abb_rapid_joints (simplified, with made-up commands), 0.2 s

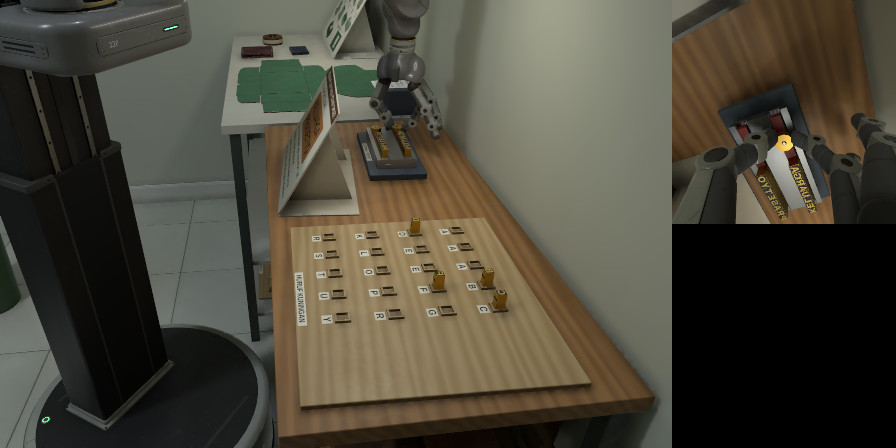R joints -54 68 8 70 -24 49 44, 406 573 885, 0 1 -100, 99 14 0, 16, tips 0 -20 175, 30 96 175, 0 19 177, -30 99 175. Torso joints 934. Base. Camera 842 -622 1372, -38 76 -53, 89 45 0
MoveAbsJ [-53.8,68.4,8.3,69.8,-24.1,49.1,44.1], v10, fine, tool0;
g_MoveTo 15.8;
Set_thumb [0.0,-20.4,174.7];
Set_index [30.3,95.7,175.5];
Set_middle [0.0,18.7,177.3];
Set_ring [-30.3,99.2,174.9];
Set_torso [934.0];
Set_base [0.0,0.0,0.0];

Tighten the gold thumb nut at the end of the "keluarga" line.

MoveAbsJ [-53.4,67.9,8.4,70.8,-24.1,48.7,43.6], v20, fine, tool0;
g_MoveTo 0.8;
Set_thumb [0.0,-8.4,170.7];
Set_index [30.3,95.4,175.4];
Set_middle [0.0,-2.3,169.3];
Set_ring [-30.3,98.9,175.1];
